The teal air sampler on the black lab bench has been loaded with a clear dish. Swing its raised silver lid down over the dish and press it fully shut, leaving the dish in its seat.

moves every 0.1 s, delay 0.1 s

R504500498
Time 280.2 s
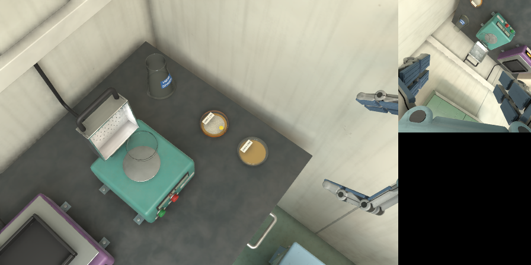C565 R551623303439559553463538415120

R502506500501498498500
R495513501504495496500
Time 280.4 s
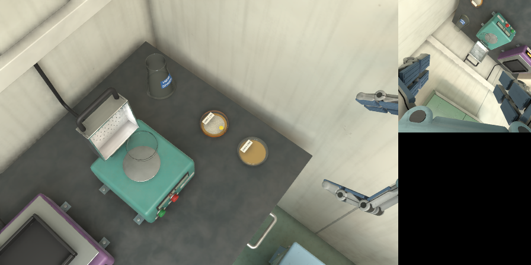C565 R551624303439560553464539415120

R488520502508493493500
R483526505512491491500
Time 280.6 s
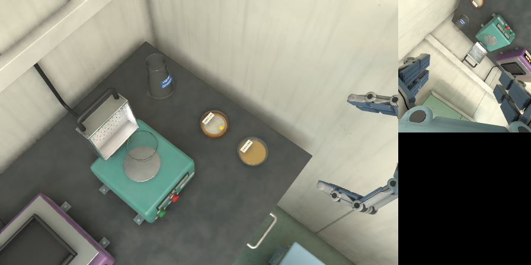C565 R548628304439560553470544415120

R480529505513489489500
R480531506514488489500
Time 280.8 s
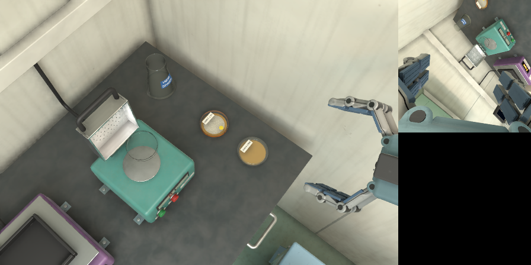C565 R543634306440559554480554418120

R481530506514488489500
R480530506514489489500
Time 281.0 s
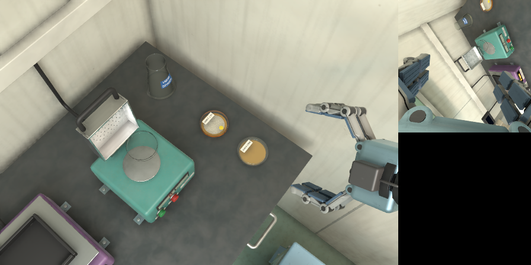C565 R538641308440558554492563423120

R479530506514489488500
R479530507514488488500
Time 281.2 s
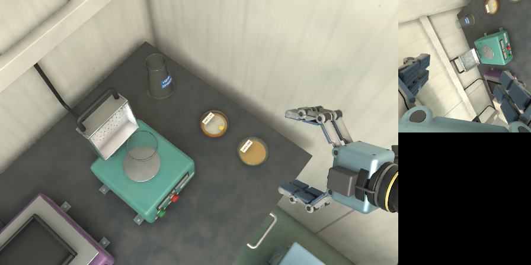C565 R533647309440558555503570429120

R478531508515487488500
R476533508516486488500
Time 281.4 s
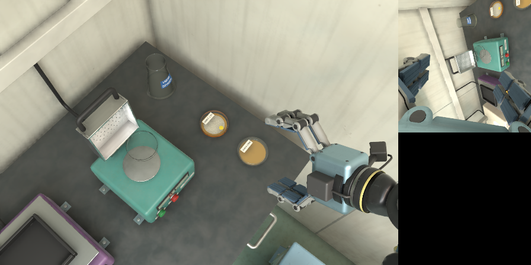C565 R528653311440557556515576437120

R474534508517485487500
R473536510518485485500
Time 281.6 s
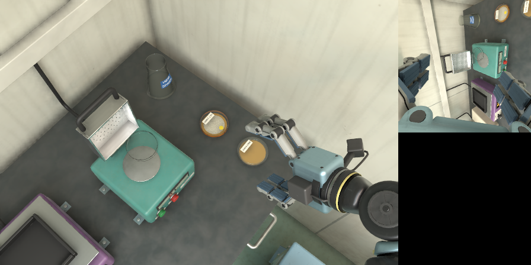C565 R522660313439556556528581449120

R472537510519484484500
R471538510519483484500
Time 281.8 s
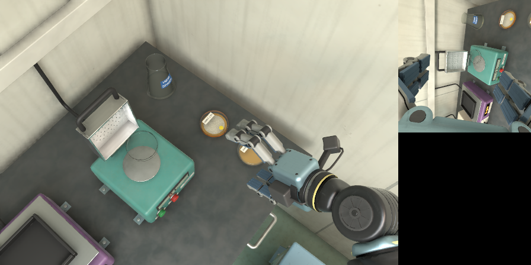C565 R516668315440555557542583464120

R471537510519483484500
R471536511519483484500
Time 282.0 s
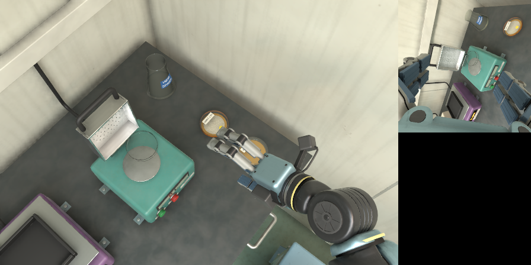C565 R509676318439555557555581481120

R472535511519483485500
R472535511519483485500
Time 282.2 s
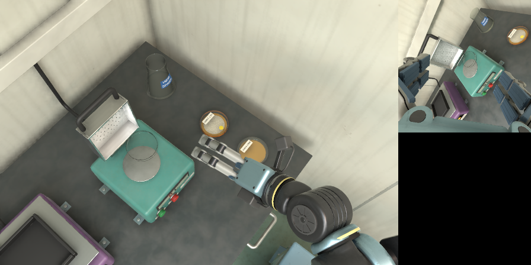C565 R505681319438554557562578494120

R473534511520483484500
R474532511520483483500
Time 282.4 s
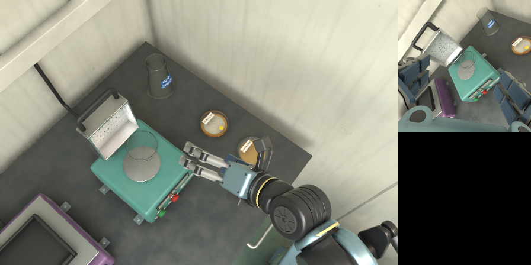C565 R497690322437552557571568517120

R474531511519483484500
R475530511519483484500
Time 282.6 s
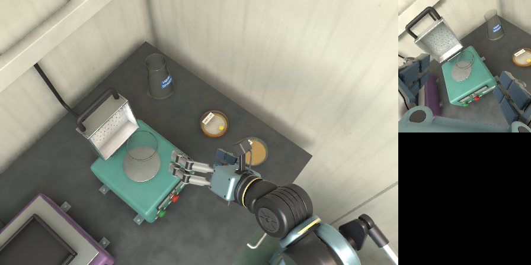C565 R491697325436551557575556534120

R476529512519483484500
R476527512519484484500
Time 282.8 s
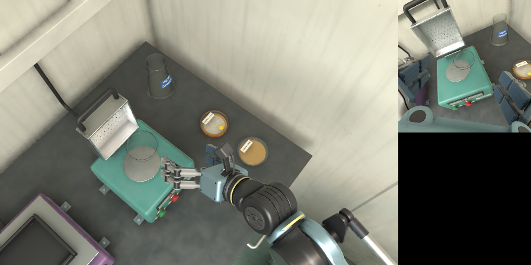C565 R486703327435551557576541550120

R477526512518484484500
R478524512518484485500
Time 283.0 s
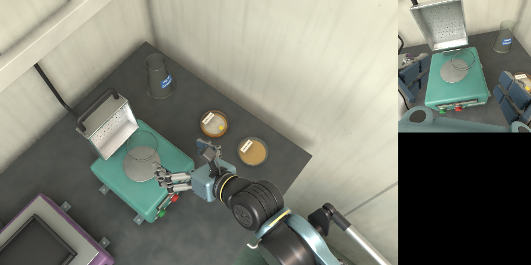C565 R481709330434550556573525563120

R480521512516485486500
R484515510512489489500
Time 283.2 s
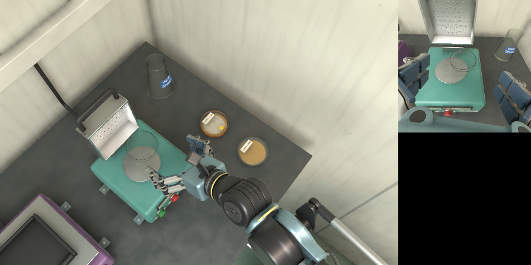C565 R476714332433550555567510573120

R489509507508493493500
R495503503504497497500
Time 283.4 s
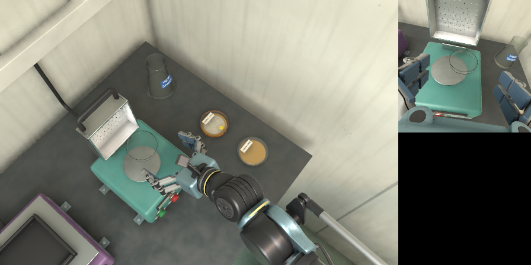C565 R473716334433550554563501577120

R500500501
hold
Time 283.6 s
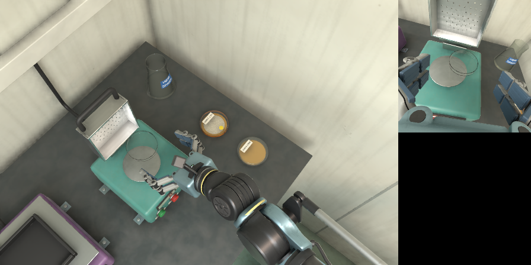C565 R473717334433550555563500578120

hold
hold
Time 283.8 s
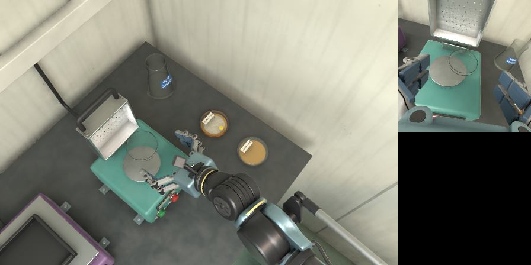C565 R473717334433550555563500578120

hold
hold
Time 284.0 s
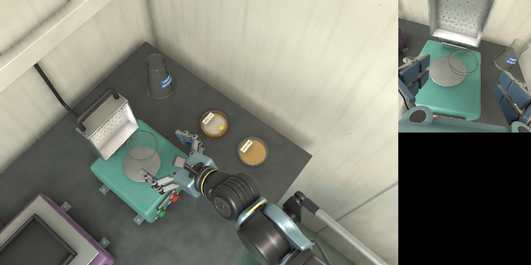C565 R473717334433550555563500578120

R502497499
hold
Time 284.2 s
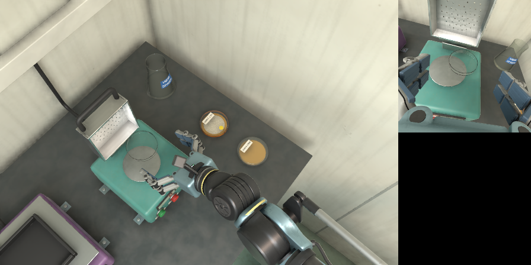C565 R473716334433550555563500578120

hold
hold
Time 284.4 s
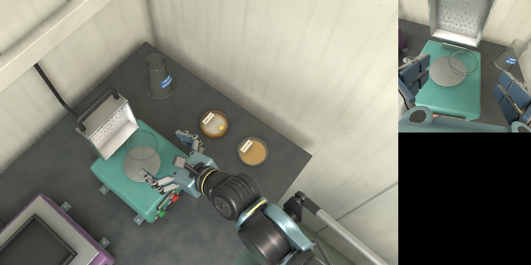C565 R473716334433550555563500578120

R494502506
R486507512500500500488
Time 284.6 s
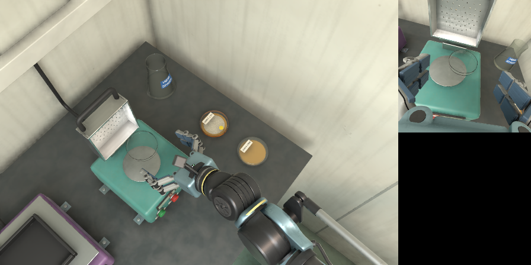C565 R473717335433550555563500578120

R476513520
R472517523
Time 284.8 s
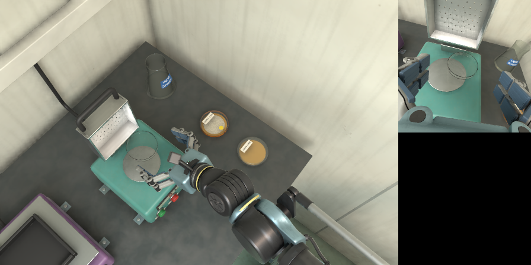C565 R469718337433550555563500578118

R471519524
R475518520
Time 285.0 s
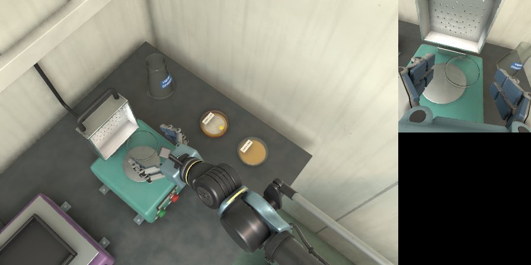C565 R461723344433550555563500578108

R482514515
R488509510
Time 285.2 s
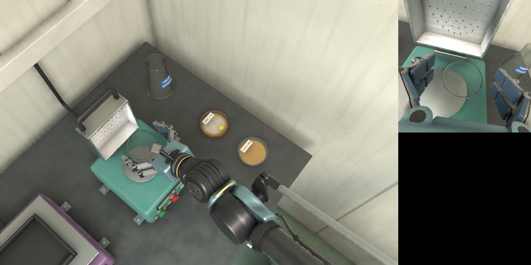C565 R457727347433550555563500578108

R495504505
hold
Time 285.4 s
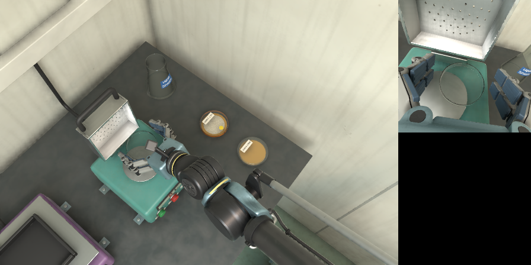C565 R455728349433550555563500578108

hold
hold
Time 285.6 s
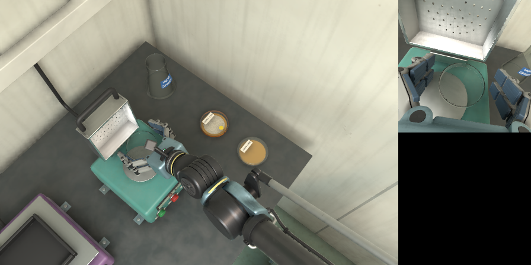C565 R455729349433550555563500578108

R501498499500500500474
hold
